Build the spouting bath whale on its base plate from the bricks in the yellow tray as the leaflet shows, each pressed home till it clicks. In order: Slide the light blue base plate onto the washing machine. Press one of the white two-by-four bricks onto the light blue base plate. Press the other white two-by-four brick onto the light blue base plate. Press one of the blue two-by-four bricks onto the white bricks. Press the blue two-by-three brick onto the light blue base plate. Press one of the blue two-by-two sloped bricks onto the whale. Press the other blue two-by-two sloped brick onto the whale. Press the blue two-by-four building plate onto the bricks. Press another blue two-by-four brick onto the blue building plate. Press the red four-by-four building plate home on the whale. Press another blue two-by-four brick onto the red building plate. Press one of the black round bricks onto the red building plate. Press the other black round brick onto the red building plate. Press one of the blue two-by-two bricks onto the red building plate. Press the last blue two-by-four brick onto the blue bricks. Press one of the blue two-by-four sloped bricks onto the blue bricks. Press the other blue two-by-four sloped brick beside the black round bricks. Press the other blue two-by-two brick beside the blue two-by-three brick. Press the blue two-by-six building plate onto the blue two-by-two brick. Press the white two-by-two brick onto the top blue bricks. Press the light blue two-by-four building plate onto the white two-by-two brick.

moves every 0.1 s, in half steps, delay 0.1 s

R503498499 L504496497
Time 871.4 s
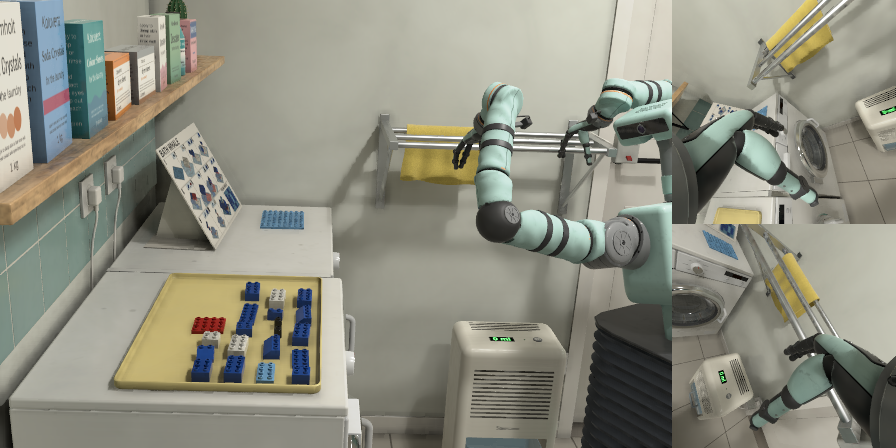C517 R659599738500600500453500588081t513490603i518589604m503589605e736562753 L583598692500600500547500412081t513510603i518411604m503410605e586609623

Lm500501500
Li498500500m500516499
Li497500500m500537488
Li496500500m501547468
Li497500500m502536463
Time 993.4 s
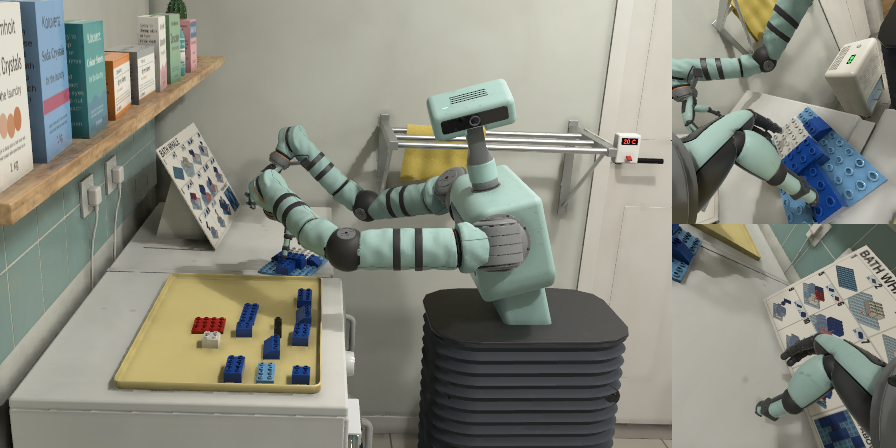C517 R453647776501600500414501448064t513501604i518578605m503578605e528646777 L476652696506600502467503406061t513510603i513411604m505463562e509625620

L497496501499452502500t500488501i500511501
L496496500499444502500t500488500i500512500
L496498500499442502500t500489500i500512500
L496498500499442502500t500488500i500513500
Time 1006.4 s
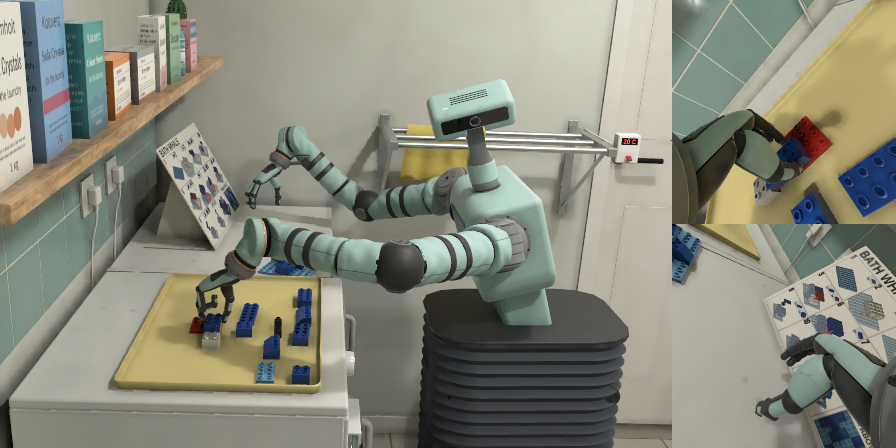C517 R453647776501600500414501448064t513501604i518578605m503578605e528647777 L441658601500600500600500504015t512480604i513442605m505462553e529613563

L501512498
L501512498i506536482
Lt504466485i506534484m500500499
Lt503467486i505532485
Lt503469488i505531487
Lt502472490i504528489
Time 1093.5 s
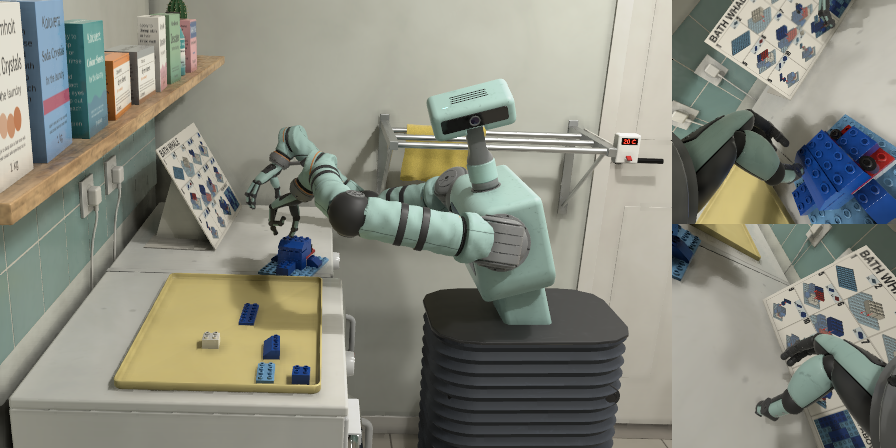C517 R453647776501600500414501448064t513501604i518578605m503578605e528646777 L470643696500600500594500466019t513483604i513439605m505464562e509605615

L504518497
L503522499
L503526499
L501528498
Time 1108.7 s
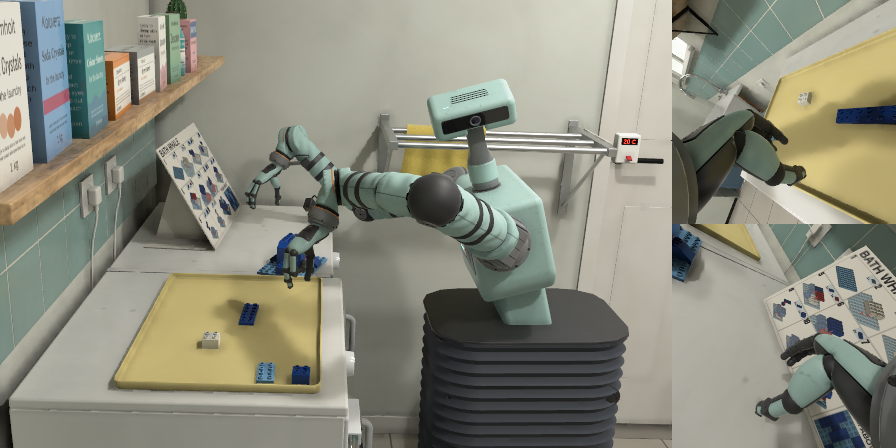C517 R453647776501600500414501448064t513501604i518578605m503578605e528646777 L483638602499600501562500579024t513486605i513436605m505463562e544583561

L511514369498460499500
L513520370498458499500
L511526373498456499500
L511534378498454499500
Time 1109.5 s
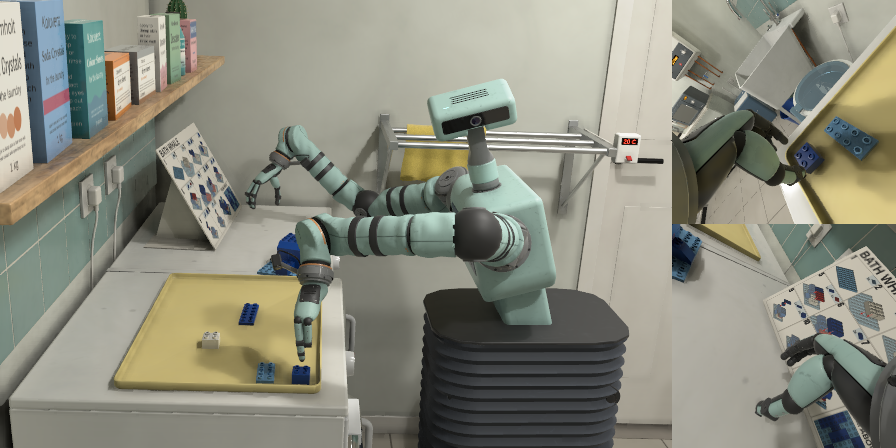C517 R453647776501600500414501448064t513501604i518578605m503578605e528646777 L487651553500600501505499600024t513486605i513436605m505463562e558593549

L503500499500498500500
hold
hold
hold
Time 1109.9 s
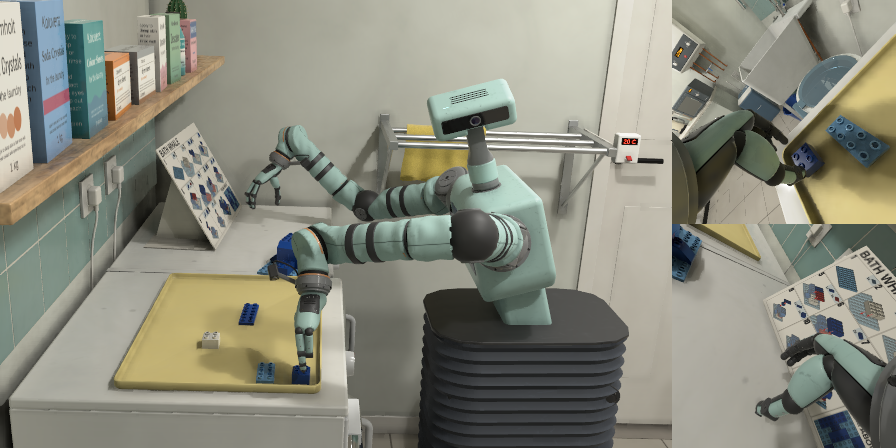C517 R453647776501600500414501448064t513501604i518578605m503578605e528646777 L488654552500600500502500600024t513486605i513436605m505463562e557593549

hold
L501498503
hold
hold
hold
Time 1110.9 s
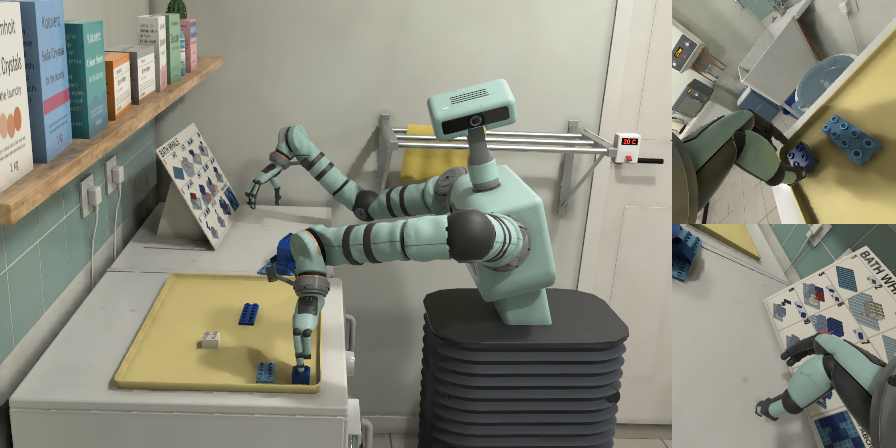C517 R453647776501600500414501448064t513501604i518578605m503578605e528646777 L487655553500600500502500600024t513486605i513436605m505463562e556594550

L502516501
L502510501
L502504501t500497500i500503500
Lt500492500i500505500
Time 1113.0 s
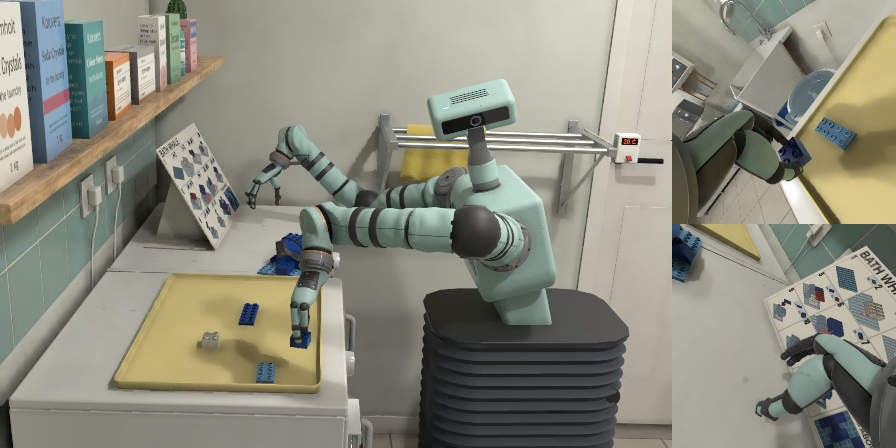C517 R453647776501600500414501448064t513501604i518578605m503578605e528646777 L486644562499600500523500597015t513480604i513441605m505463554e558592549

L487466619500548500500
L488474620501546498500
L487478622501544498500
L488482624502544501500e448476545
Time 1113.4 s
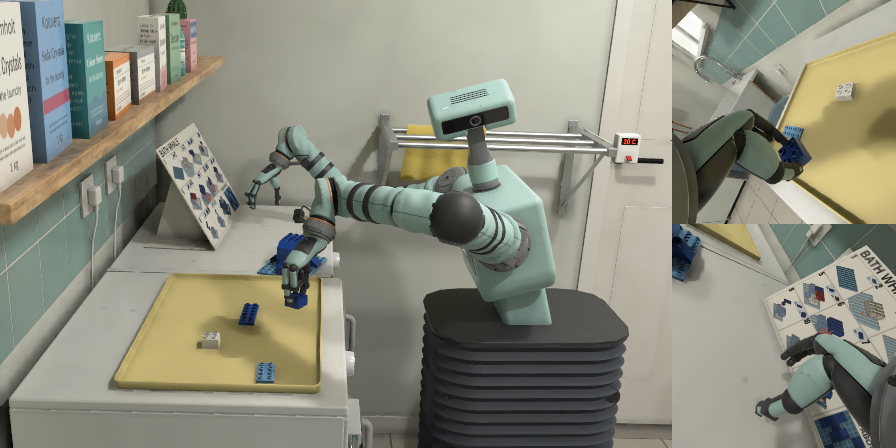C517 R453647776501600500414501448064t513501604i518578605m503578605e528646777 L482637588500600499556501583016t513480604i513441605m505462553e551588554

L488486624502542501500
L488488624503542499500
L488492624503544499500
L487494622502544501500
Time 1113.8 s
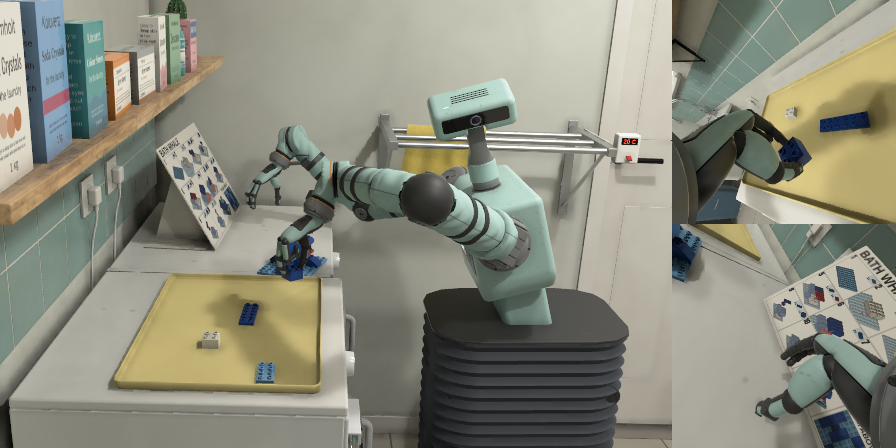C517 R453647776501600500414501448064t513501604i518578605m503578605e528646777 L479634615500600499580501560016t513480604i513441605m505462553e540583565

L487496622502542501500
L488498624503542499500
L488500624503544499500
L487502623502546501500
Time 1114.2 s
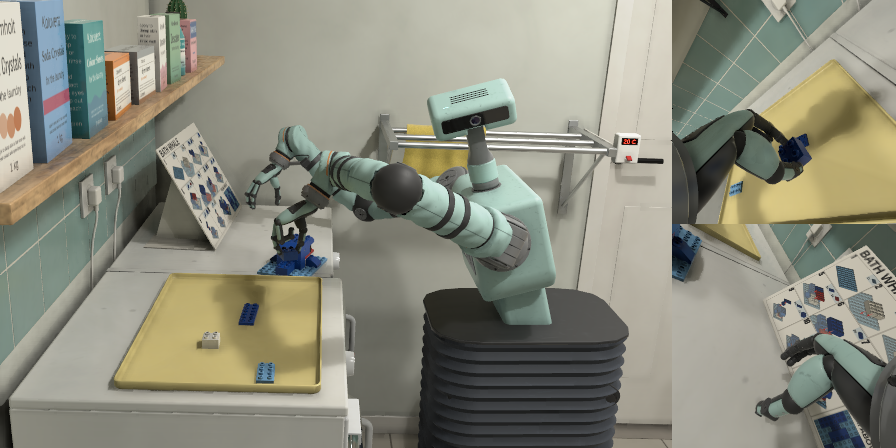C517 R453647776501600500414501448064t513501604i518578605m503578605e528646777 L476634643500600499595500531016t513480604i513441605m505462553e528582579

L487504622504546502500
L487508622504548502500
L488512617502550501500
L491518605502550501500
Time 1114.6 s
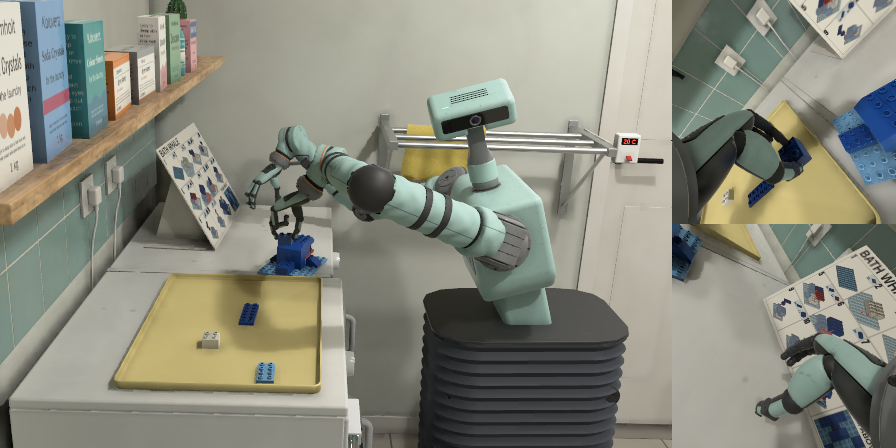C517 R453647776501600500414501448064t513501604i518578605m503578605e528646777 L473635670500600499600500496016t513480604i513441605m505462553e518586595

L494526573504542502500
L497532537504532500500
L500520513t502485496m500500499
L502506501502504501500
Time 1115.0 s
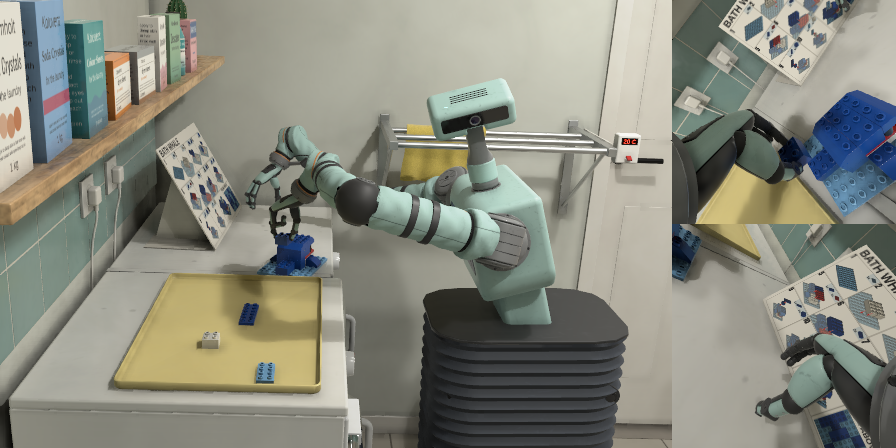C517 R453647776501600500414501448064t513501604i518578605m503578605e528646777 L471641684500600499595500468016t513480604i513441605m505462553e513595603

hold
L503498499502500501500
hold
hold
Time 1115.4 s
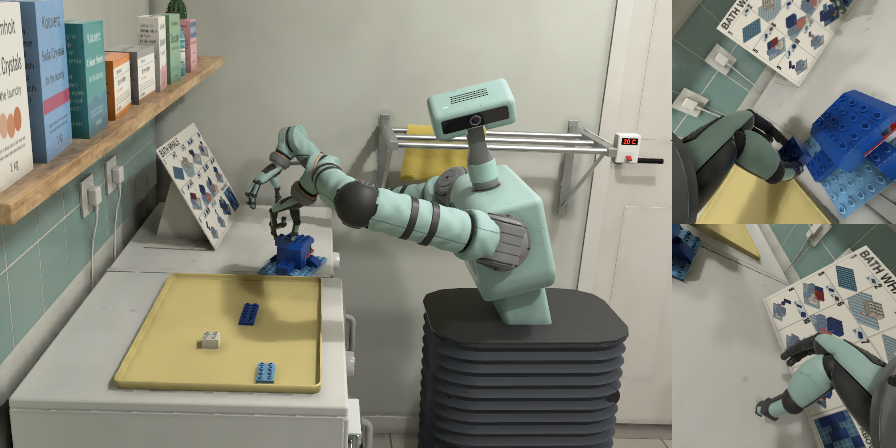C517 R453647776501600500414501448064t513501604i518578605m503578605e528646777 L471642684500600500595500468016t513480604i513441605m505462552e512597603

L503496495500502500500
L505498494500504500500
L505512496
L504524497
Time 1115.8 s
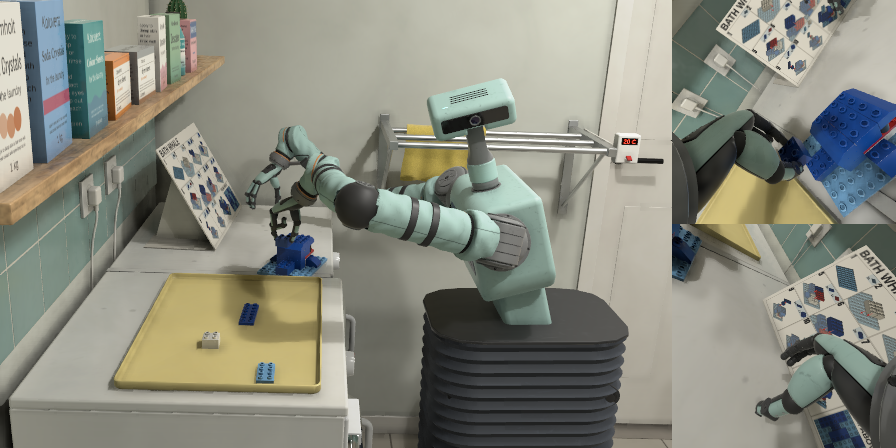C517 R453647776501600500414501448064t513501604i518578605m503578605e528646777 L471642684500600500594500466016t513480604i513441605m505462552e512597603

L504530497
L502532496
L502532496
L503528499
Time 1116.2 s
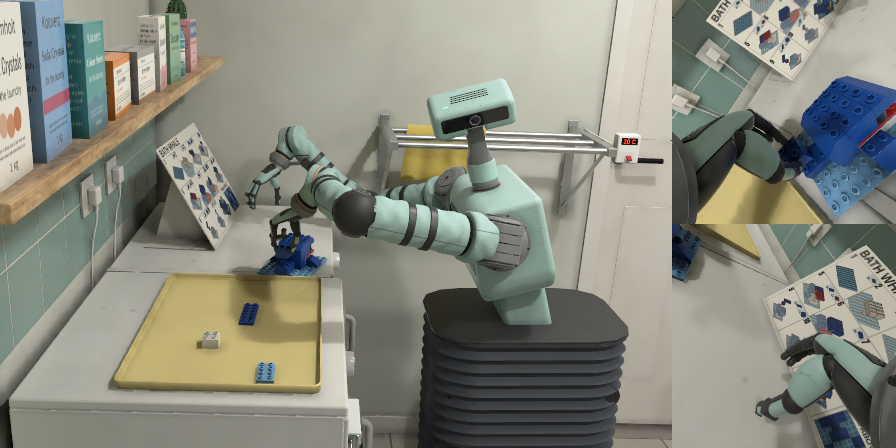C517 R453647776501600500414501448064t513501604i518578605m503578605e528646777 L471650683500600500594500466016t513480604i513441605m505462552e512601602

L503516499
L503506499
L503502499
L504502497
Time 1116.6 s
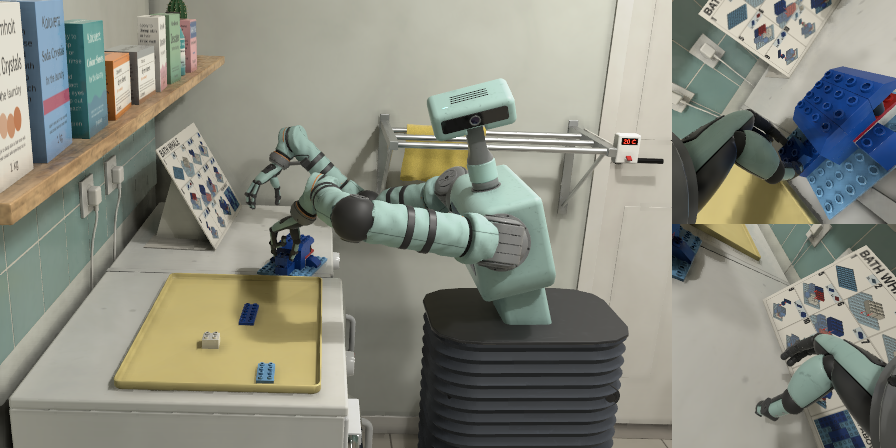C517 R453647776501600500414501448064t513501604i518578605m503578605e528646777 L472653684500600500594500466016t513480604i513441605m505462552e511603602

L505500498
L507498499
L504498502
L498498504
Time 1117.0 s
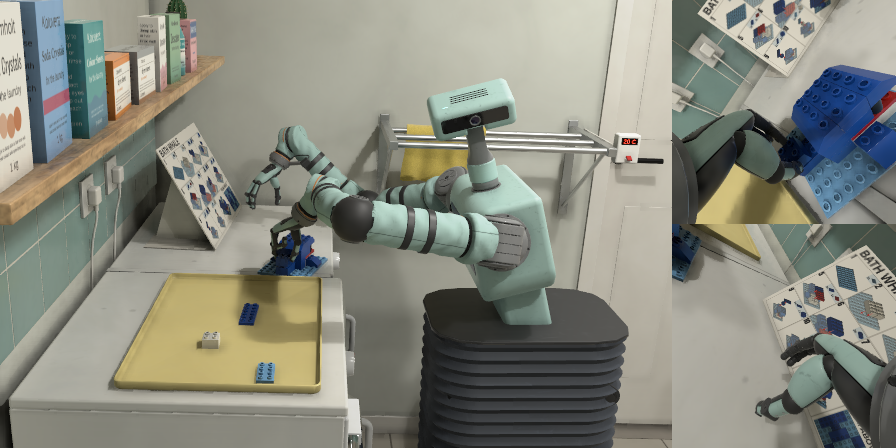C517 R453647776501600500414501448064t513501604i518578605m503578605e528646777 L472654684500600500594500466016t513480604i513441605m505462552e511604602

L496498498
L497500492
L501498489
L505498489
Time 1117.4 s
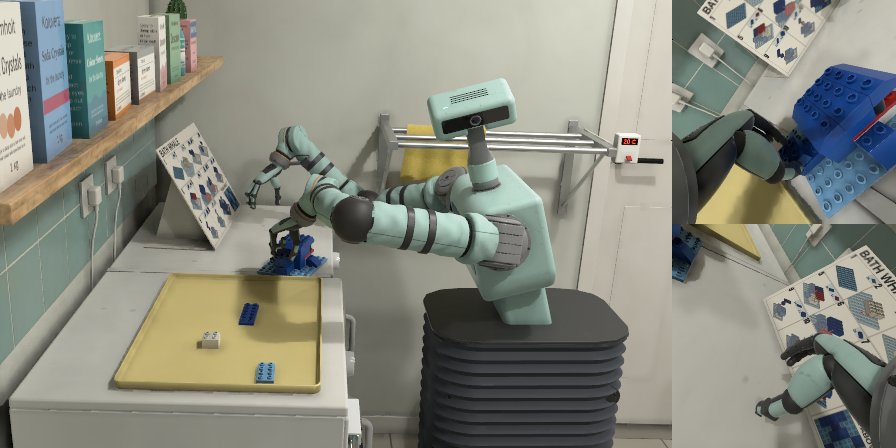C517 R453647776501600500414501448064t513501604i518578605m503578605e528646777 L471654683500600500594500466016t514480604i513441605m505462552e511604602

hold
L505498496
hold
hold
L504504497t500482495i502518494m500500501
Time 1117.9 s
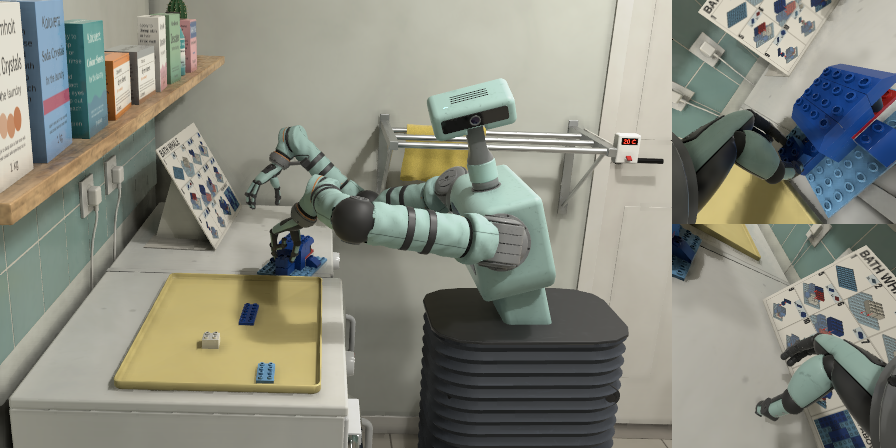C517 R453647776501600500414501448064t513501604i518578605m503578605e528646777 L472654682500600500594500466015t514480604i513441605m505462552e511604601

L504508497t502471489i505529488
L503512499t503465484i506535483
L501514498t504465484
hold
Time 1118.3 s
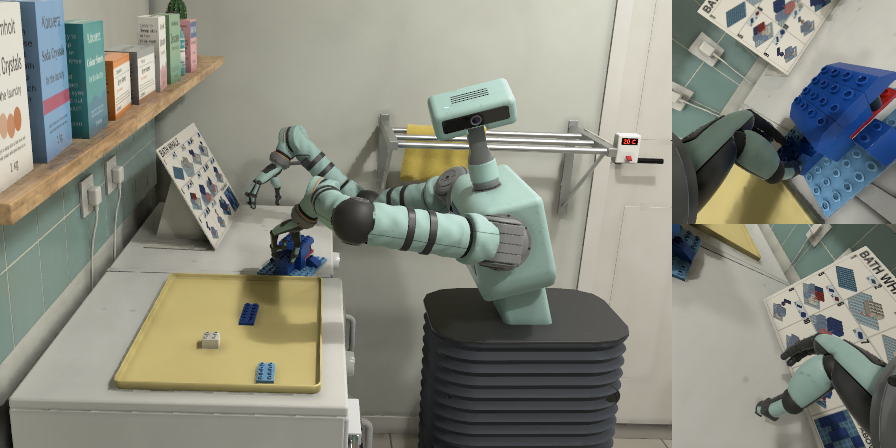C517 R453647776501600500414501448064t513501604i518578605m503578605e528646777 L472655683499600500594501466014t513479604i512441605m505462553e511605601

Lt503465484
Lm500500499
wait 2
L501502498
L501498498t502473490i504528489
Lt500490498i501510498
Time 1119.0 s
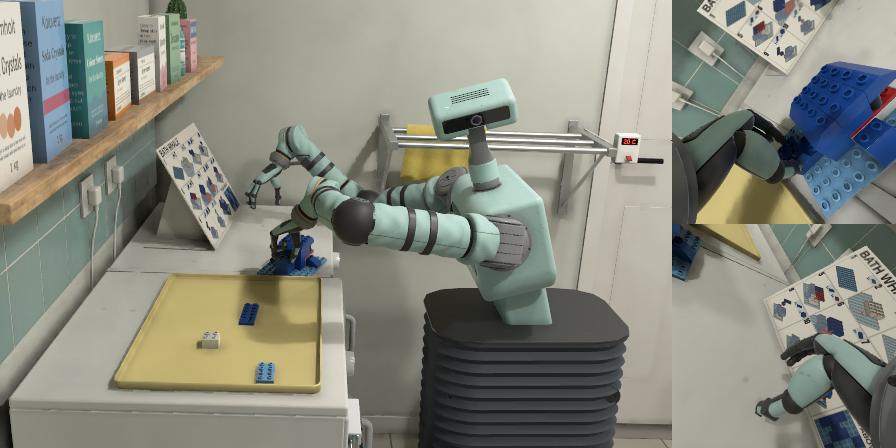C517 R453647776501600500414501448064t513501604i518578605m503578605e528646776 L472655683500600500594500466014t514479604i513441605m505462552e511605601

L504498497t500501500i500499500
Li500499500
Lt500501500i500499500
Lt500502500i500499500
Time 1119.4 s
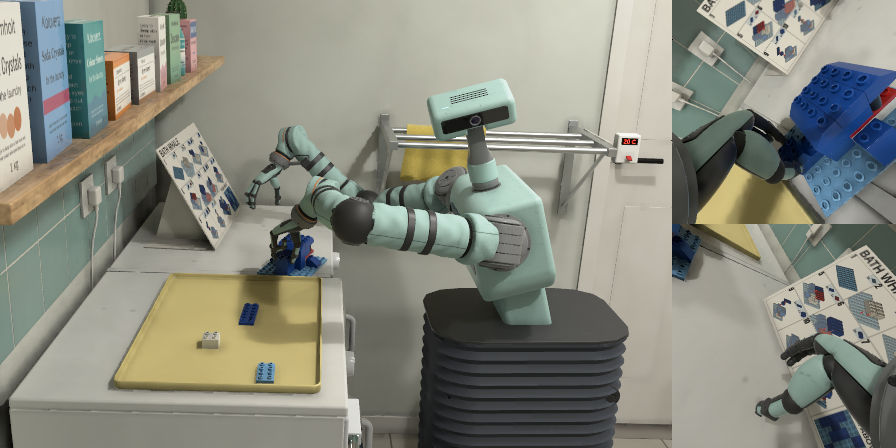C517 R453647776501600500414501448064t513501604i518578605m503578605e528646777 L472655683500600500594500466017t514481604i513439605m505462552e511605601

Lt500503500i500497500
L501498498
hold
Lt500502500i500501500m500501504
L503492499t499502500m500500505
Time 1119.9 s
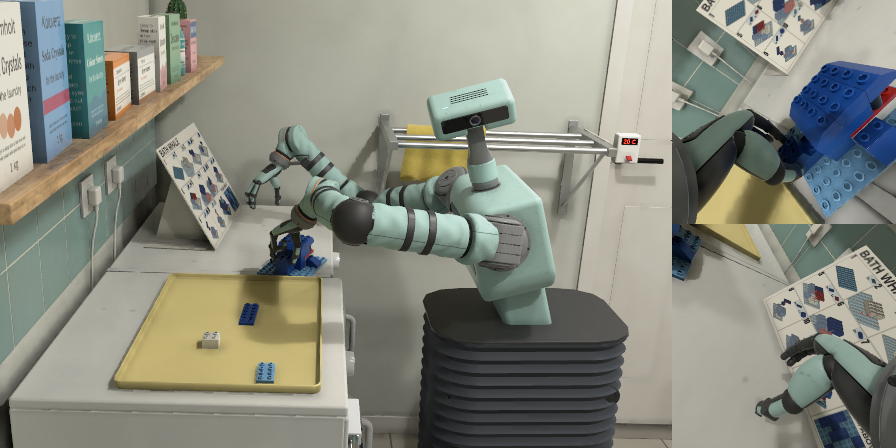C517 R453647776501600500414501448064t513501604i518578605m503578605e528646777 L472655682500600500594500466022t514483604i513436605m505462552e511605601

L503472499t499501500m500500505
L504452497m500500505
L504438497m500500505
L503436499m500501504
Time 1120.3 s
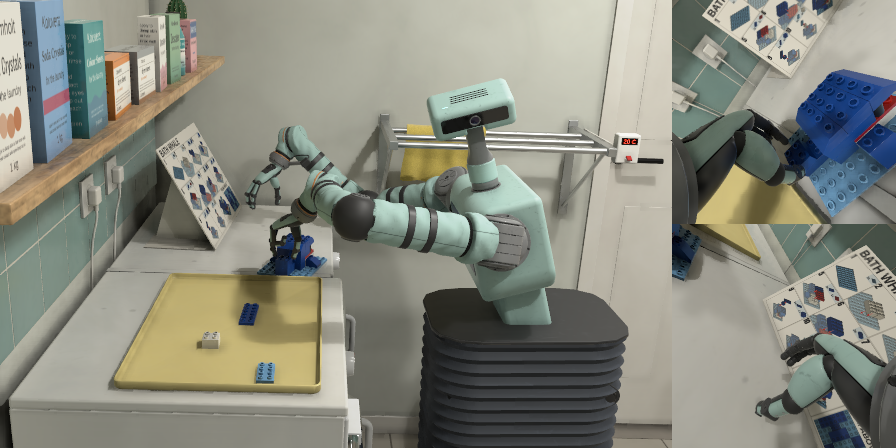C517 R453647776501600500414501448064t513501604i518578605m503578605e528646777 L472650682500600500594500466022t513485604i513437605m505463558e512602601

L503458499
Lm500500501
hold
hold
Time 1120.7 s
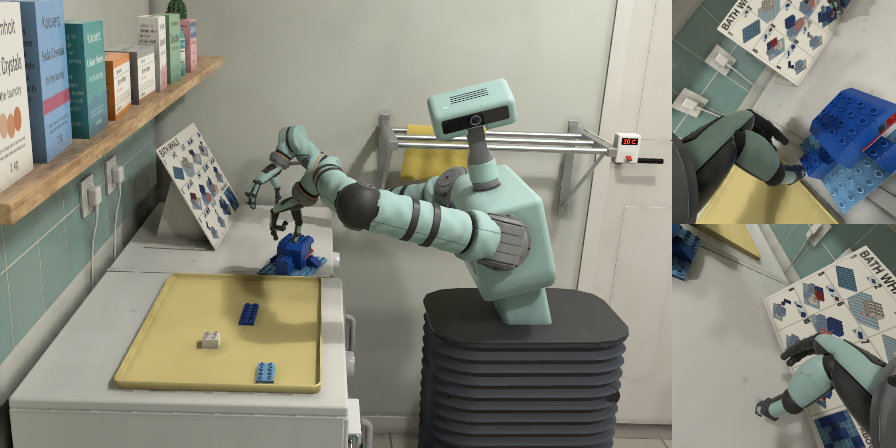C517 R453647776501600500414501448064t513501604i518578605m503578605e528646777 L472641683500600500594500466022t513485604i513437605m505464562e513597601

hold
hold
L504496497
L503496495
hold
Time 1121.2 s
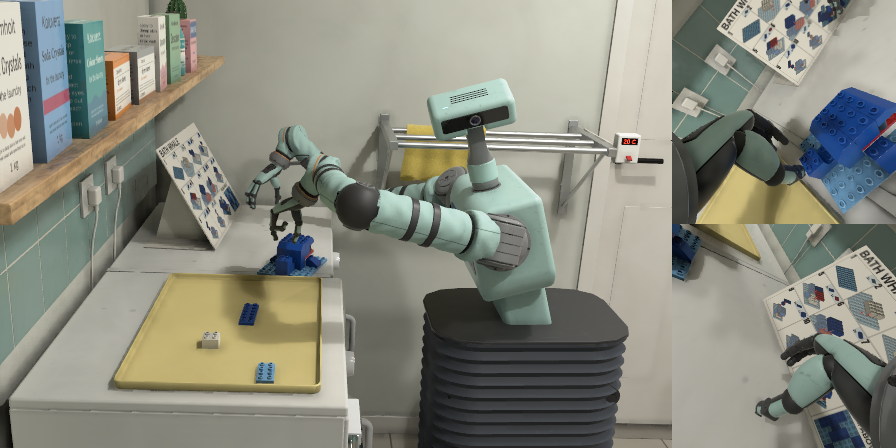C517 R453647776501600500414501448064t513501604i518578605m503578605e528646777 L472642682500600500594500466022t513485604i513437605m505463562e513597601

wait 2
L503498499t500501500i500498500
Lt500506501i500492501
Lt500515501i500483501
Lt500522500i500478499
Lt500520498i500482497
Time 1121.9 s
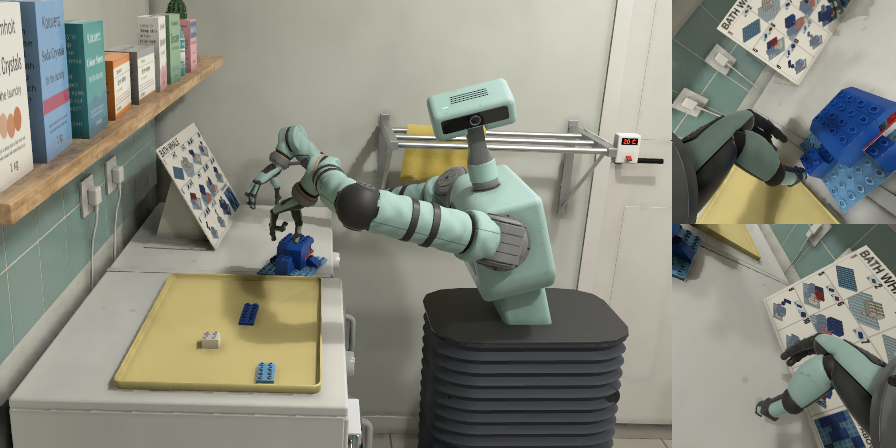C517 R453647776501600500414501448064t513501604i518578605m503578605e528646777 L472642682500600500594500466027t513488605i513432606m505463562e513597601

hold
Li500496499
hold
hold
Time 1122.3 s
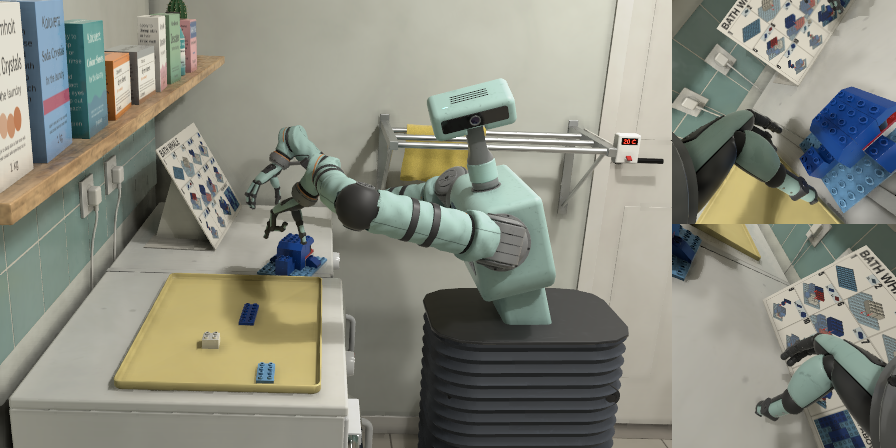C517 R453647776501600500414501448064t513501604i518578605m503578605e528646777 L472642682500600500594500466060t513509603i513411604m505463562e513597601

hold
L497482480500496500500t500491500i500505502
L490468457500490500500t500487496i500510499
L483470424500486500500t500484489i500511495
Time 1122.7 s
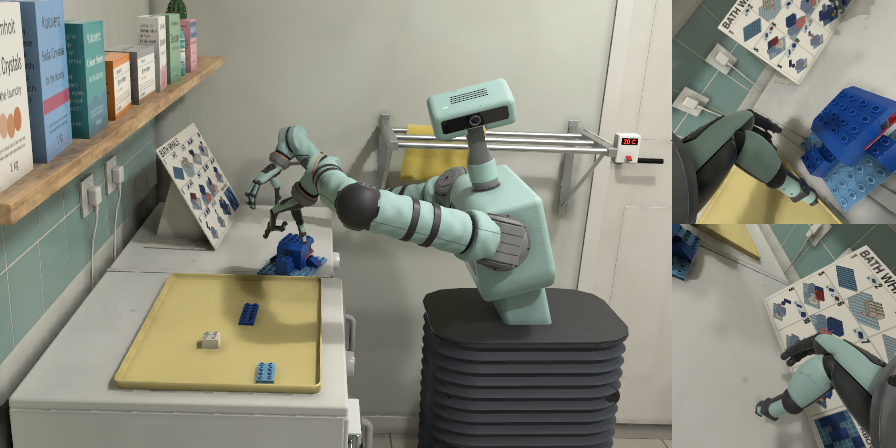C517 R453647776501600500414501448064t513501604i518578605m503578605e528646777 L472640681500600500594500467058t513508603i513412604m505463562e513596600

L476480398500484500500t500487487i500512489
L471492384500482500500t500491491i500510488
L469504381500482500500t500496496i500508492
L468516383500484500500t500498499i500503496
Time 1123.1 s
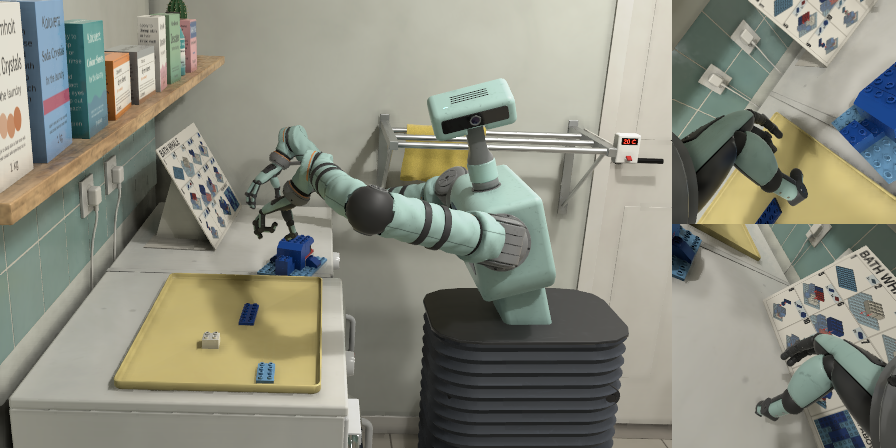C517 R453647776501600500414501448064t513501604i518578605m503578605e528646777 L466637660500600500598500479032t513490592i513429595m505463562e518595586

L470530386500484500500t500498499i500499500
L475550400498482499500t500499499i500501499
L481566418498484499500
L488566449500490500500
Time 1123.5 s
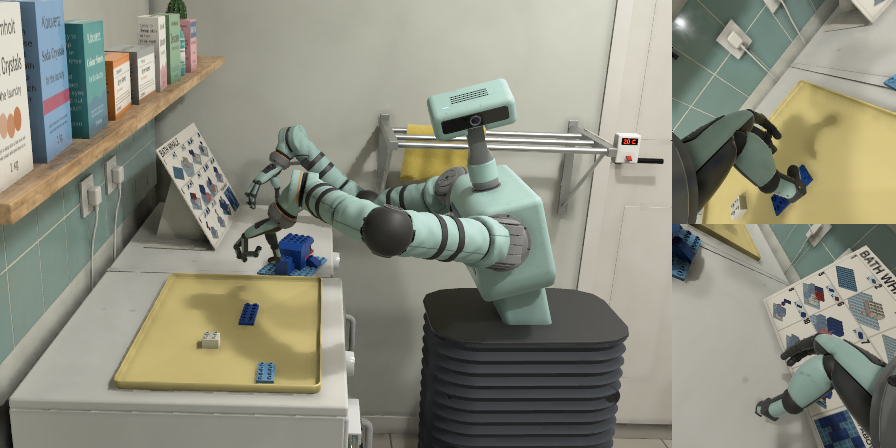C517 R453647776501600500414501448064t513501604i518578605m503578605e528646777 L459644636500600501600500492028t513488591i513432592m505463562e525601571

L497554479500494500500i500501500e498522495
L501528494
L502506501
hold
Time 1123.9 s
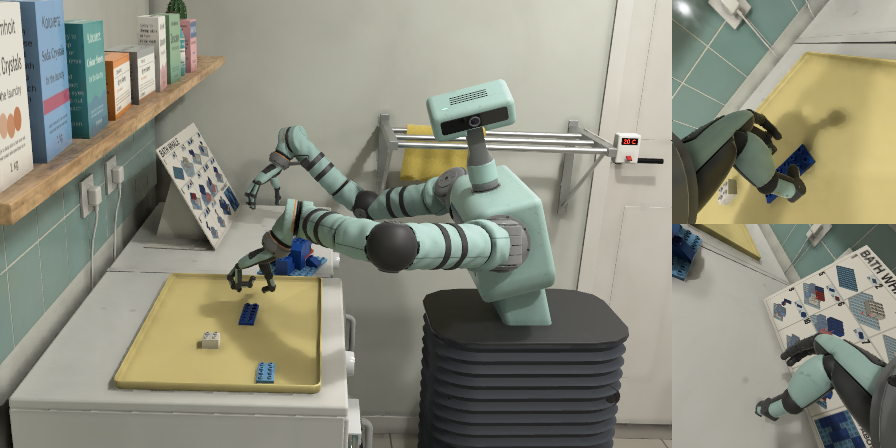C517 R453647776501600500414501448064t513501604i518578605m503578605e528647777 L457656629500600501600500497027t513488590i513433591m505463562e526605568

L503496499
L503500499
L502514501499500502500
L502530505
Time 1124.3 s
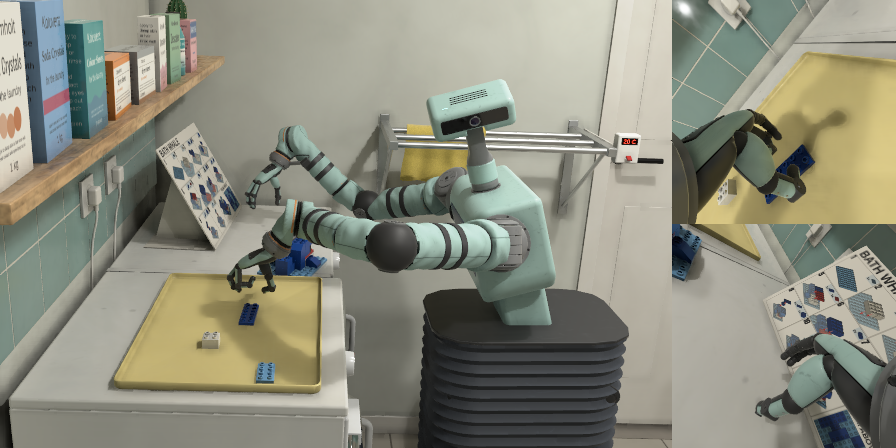C517 R453647776501600500414501448064t513501604i518578605m503578605e528647777 L457656629500600500600500497027t513488590i513434591m505463562e526606568

L503534504
L502530501
L503520499
L503512499t500498500i500503500
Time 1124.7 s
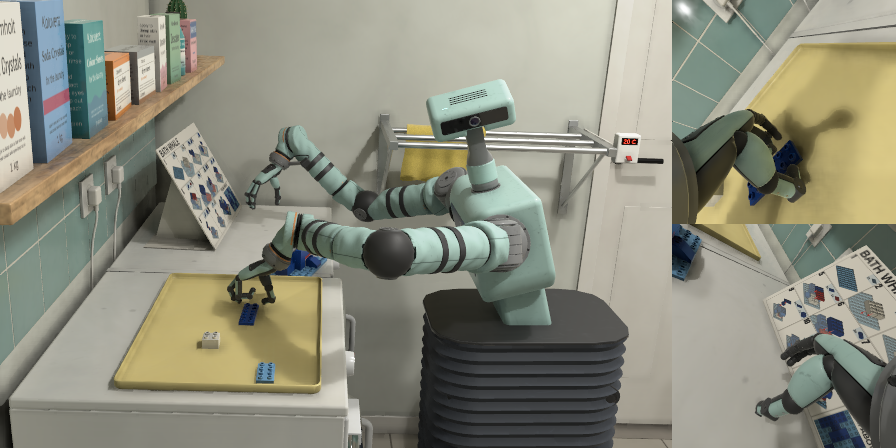C517 R453647776501600500414501448064t513501604i518578605m503578605e528647777 L457664630500600500600500497027t513488590i513434591m505463562e525609569

L503506499t501493500i501508500
Lt501489500i501512500
Li501505500
Lt501495500i500500501
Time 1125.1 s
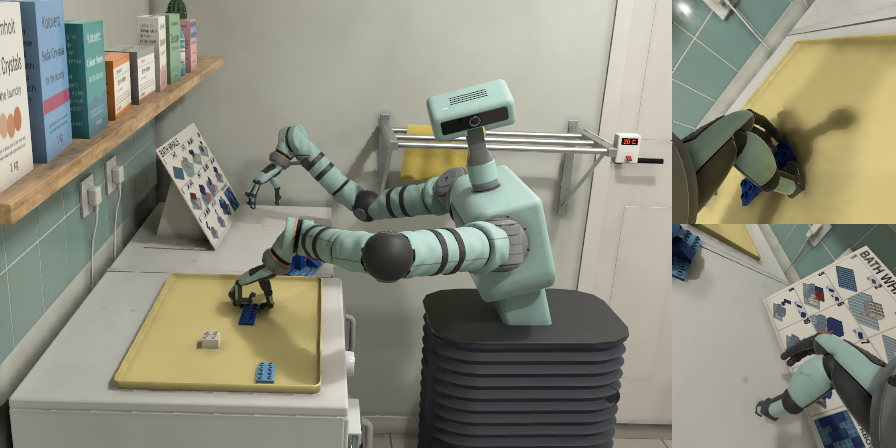C517 R453647776501600500414501448064t513501604i518578605m503578605e528647777 L457666630500600500600500497018t513482590i514440591m505463562e525610569

Lt500503500i501502499
Lt500501499i501506498m500500497
Lt500498498i501509496
Li501506498
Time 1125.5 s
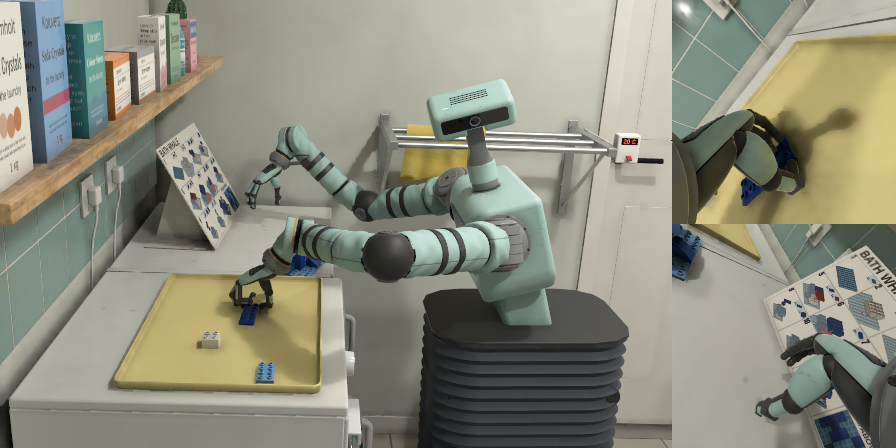C517 R453647776501600500414501448064t513501604i518578605m503578605e528647777 L457666630500600500600500497018t514483591i514441591m505463562e525610569

Lt500492498i501508498m500500497
hold
Lt500493498m500500497
Lm500500497
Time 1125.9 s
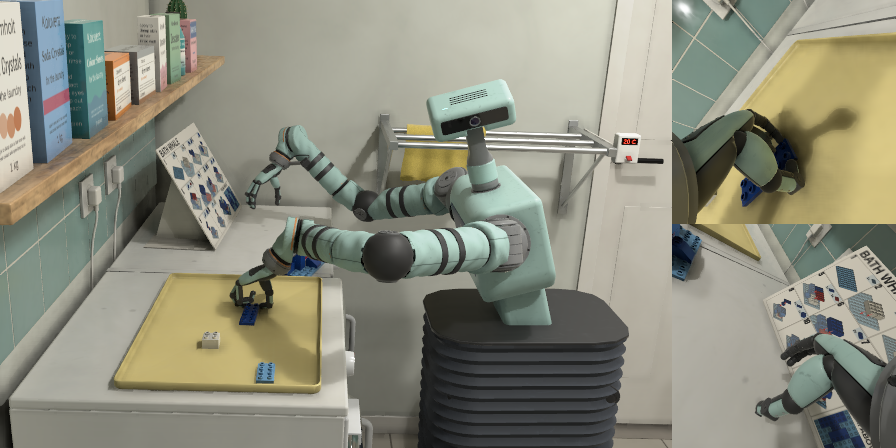C517 R453647776501600500414501448064t513501604i518578605m503578605e528647777 L457666630500600500600500497017t514482591i514442591m505463558e525610569

hold
L501492498
L501470498m500500498
L504442502500504500500
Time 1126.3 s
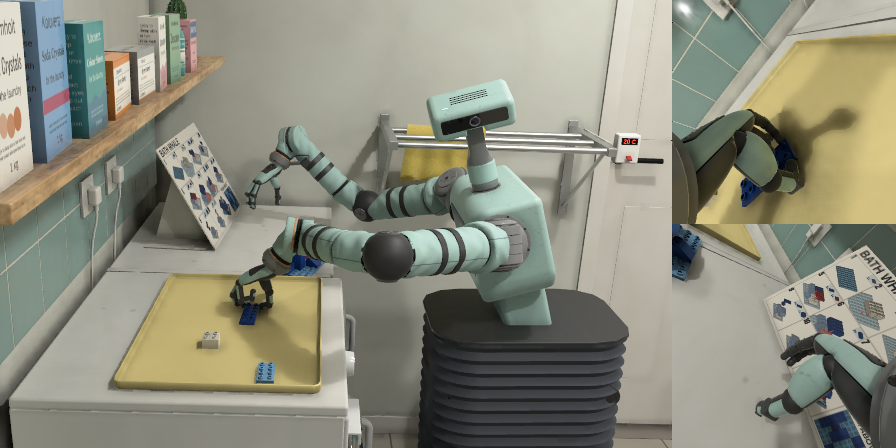C517 R453647776501600500414501448064t513501604i518578605m503578605e528647777 L457665630500600500600500497016t514481591i514442592m505463555e525610569

L511420514500526500500
L519408530500548500500
L524420546500560500500
L529440557500564500500
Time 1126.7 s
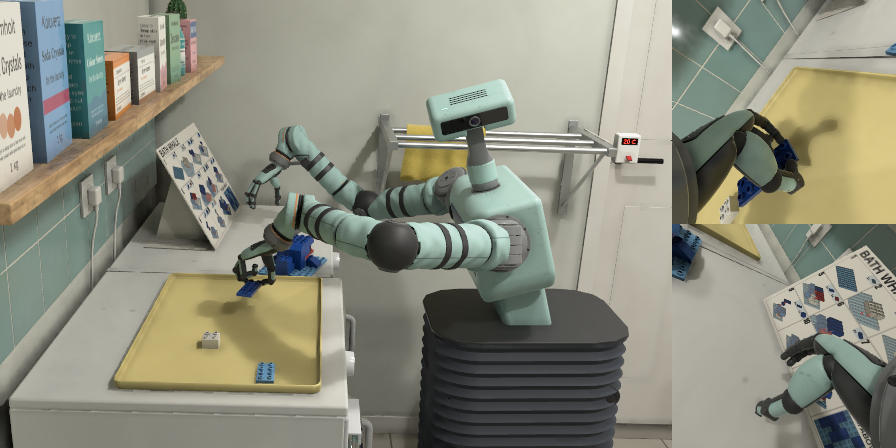C517 R453647776501600500414501448064t513501604i518578605m503578605e528647777 L459650633500600500598500478016t514481591i514442592m505463553e527604567

L532458566500566500500
L534468569500566500500
L537474573501566498500
L538480571501566498500
